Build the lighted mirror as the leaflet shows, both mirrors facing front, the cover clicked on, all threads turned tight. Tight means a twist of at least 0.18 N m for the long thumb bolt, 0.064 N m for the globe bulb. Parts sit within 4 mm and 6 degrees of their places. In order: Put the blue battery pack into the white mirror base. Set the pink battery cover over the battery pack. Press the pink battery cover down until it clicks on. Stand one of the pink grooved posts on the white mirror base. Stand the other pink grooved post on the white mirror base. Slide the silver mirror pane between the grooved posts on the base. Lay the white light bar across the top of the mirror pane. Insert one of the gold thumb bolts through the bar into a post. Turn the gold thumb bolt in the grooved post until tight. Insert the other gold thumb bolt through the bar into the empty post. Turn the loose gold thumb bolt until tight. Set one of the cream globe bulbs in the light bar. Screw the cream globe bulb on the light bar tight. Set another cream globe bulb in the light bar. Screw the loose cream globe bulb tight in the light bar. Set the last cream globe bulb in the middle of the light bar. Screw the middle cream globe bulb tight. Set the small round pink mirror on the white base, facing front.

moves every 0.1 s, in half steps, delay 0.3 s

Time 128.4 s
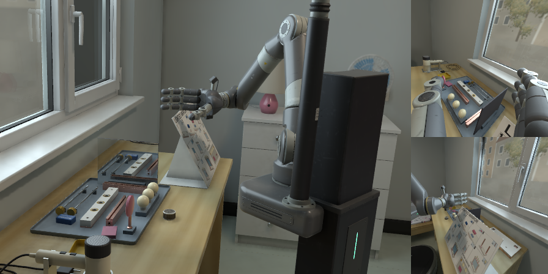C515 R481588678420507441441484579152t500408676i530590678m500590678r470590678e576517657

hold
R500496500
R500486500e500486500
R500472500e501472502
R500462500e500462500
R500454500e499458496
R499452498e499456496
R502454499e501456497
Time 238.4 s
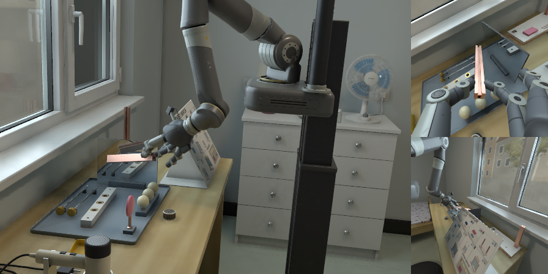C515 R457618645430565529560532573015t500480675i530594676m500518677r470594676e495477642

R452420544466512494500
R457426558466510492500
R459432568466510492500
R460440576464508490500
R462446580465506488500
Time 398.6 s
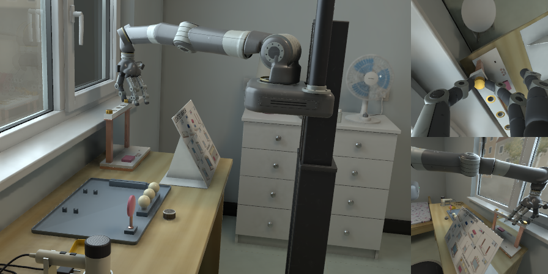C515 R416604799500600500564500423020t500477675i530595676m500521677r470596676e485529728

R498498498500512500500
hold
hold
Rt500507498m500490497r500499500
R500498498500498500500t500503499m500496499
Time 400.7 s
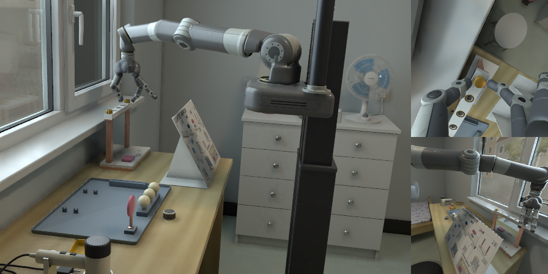C515 R415603798500600500589500546032t500471676i530624658m500527678r470622659e486527729

R500500500500404500500
R500500500500404500500r500503497
R500498500500406500500r500503497
R502498500500406500500
R502500500500404500500r500503497
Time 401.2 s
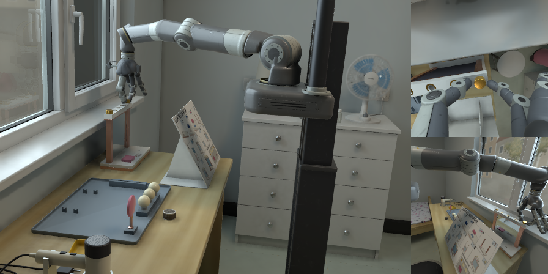C515 R415604798500600500517500599032t500471676i530622659m500527678r470620662e486526730

R500500498500404498500r500503497
R500500498500406498500r500503497
R500500500500404500500
R500500500500404500500r500505496
R502500500500406500500e496496496
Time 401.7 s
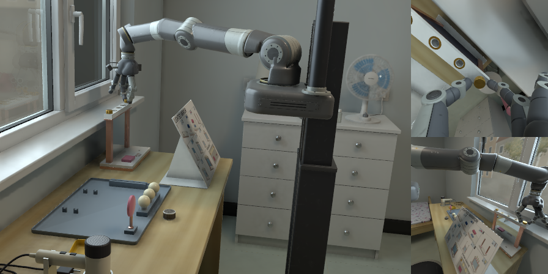C515 R415603798500600500432500573032t500471676i530622659m500527678r470617664e488527732

R502500500500406500500
R500500498500406500500r500505496
R500500500500420500500r500505496
R500498502500438500500
R500500500500464500500
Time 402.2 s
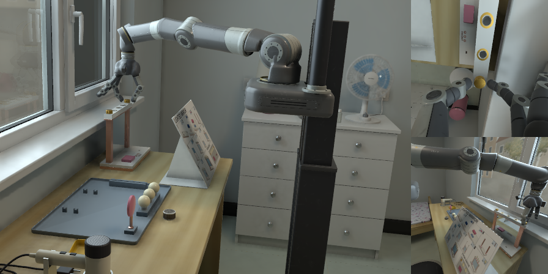C515 R415603798500600500401500489032t500471676i530622659m500527678r470621661e487525731

R500500498500488500500
R500500498r500502498
hold
Rt500502500i500502498m500498500r500502498
Rt500504500m500496500
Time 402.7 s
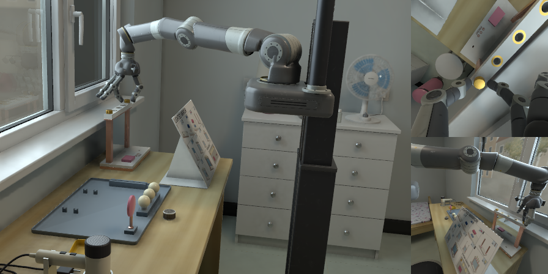C515 R415603798500600500412500452032t500471676i530622659m500527678r470623659e488525732

Rt500504500m500496500
R500500500500502500500t500504500m500496500
Rt500504500m500496500
Rt500499500m500496500
R500498500500502500500t500501500m500499500
R500500500500518500500t500504499i500502498m500494498r500501499
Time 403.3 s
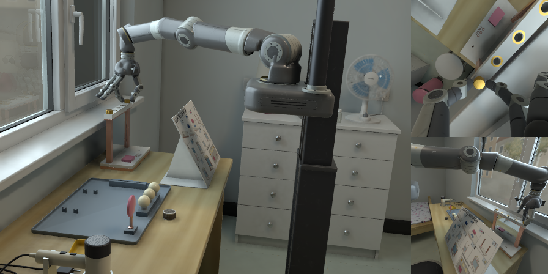C515 R415604798500600500412500453024t500475676i530621660m500523678r470622659e488525732

R500500500500540500500t500509497i500498502m500489496r500497503
R500500500500564500500t500510497i500494505m500486495r500493506
R500500500500586500500i500492506r500491507
R500498500500596500500t500509497i500491506m500486495r500491507
R500498500500600500500t500509497i500493505r500493505
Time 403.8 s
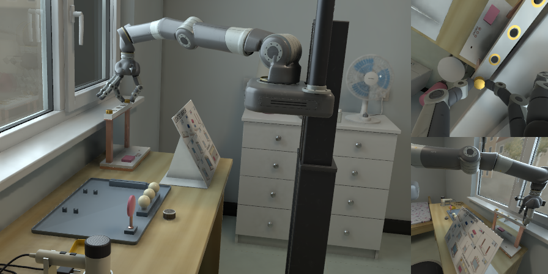C515 R415604798500600500404500473021t500476676i530620662m500521678r470620661e488526732

R502498500500600500500i500492505r500495503
R502498500500598500500i500492505
R500498500500598500500r500496502
R500498500500600500500i500495503r500494503
R502498498500598500500i500496502r500493504
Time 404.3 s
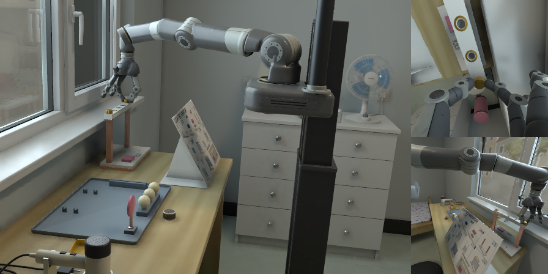C515 R415604798500600500421500561020t500477675i530607670m500521678r470608670e487526731

R502498498500598500500r500493504
R502498498500598500500
R502498498500600500500i500498501r500496502
R502498498500600500500
R502498498500598500500
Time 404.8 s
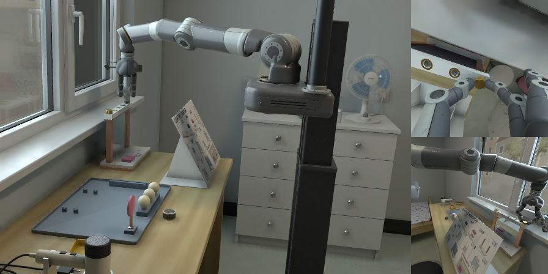C515 R415604799500600500503500600020t500477675i530600674m500521678r470600674e486526730

R502498498500598500500e494508492
R500498498500598500500
R500498498500598500500
R500498498500600502500i500499500r500498500
R500498498500598500500
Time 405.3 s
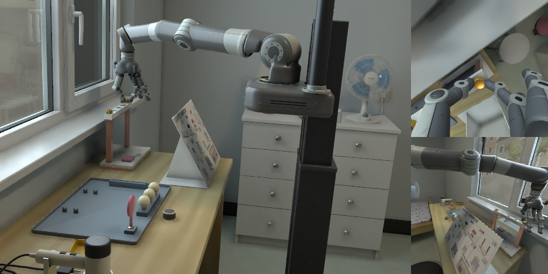C515 R415604799500600500584500555020t500477675i530599675m500521678r470598675e486528729

R500498498500598500500i500498500r500498501
R500498498500598500500i500497501
R500498498500598500500
R500498498500598500500
R500498498500598500500
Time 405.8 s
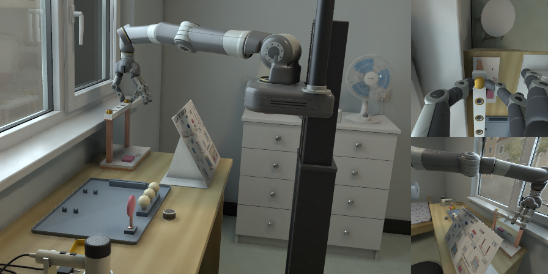C515 R416604799500600500593500463020t500477675i530596675m500521678r470595676e485529729

R498498498500580500500
R500498498500554500500
R500498498500534502500e489504487
R498498498500516502500
hold
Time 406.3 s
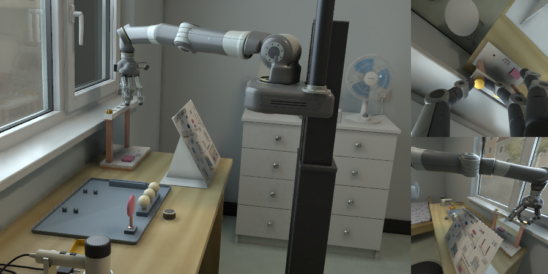C515 R416604799501600500534500406020t500477675i530595676m500521678r470595677e486530729

hold
Rt500507498m500489496
Rt500503499m500496499
R500498498500498500500t500499500m500501500
R500498498500494500500t500498500m500502500
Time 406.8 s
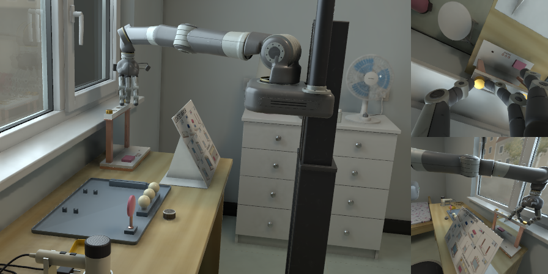C515 R416604799500600500523500403020t500477676i530595676m500521678r470595677e485531728

R498500498500476500500t500497500m500503500
R500500500500454500500t500497500m500504500
R502500502500430500500t500497500
R500500500500412500500i500505497r500505497
R500500500502406500500i500516491m500502500r500517491
R500498500502406500500i500520488r500523486
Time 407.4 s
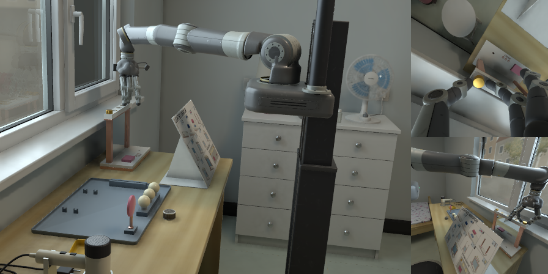C515 R415603798500600500547500412028t500473676i530595676m500525678r470595677e485530728

R500498498500404500500i500517489r500520486
R502500500500402500500i500512492r500511491
R500500502500402500500i500508494r500508493
R498500500500402500500i500507495e504506508
R500500500500402500500i500505496r500504497
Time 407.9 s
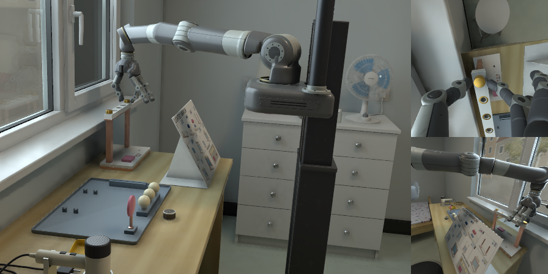C515 R415603798500600500599500484032t500471676i530615664m500527678r470617663e485528728

R502500498500400500500i500504497
R502498498500400500500
R500498500500402500500
R500500502500402500500
R500500502500402500500
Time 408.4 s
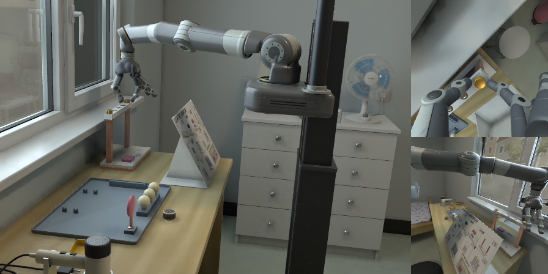C515 R416604798500600500570500572032t500471676i530625657m500527678r470625657e485527728

R500498498500400500500
R500498498500402500500
R500500498500402500500
R500502500500402500500
R502500500500402500500
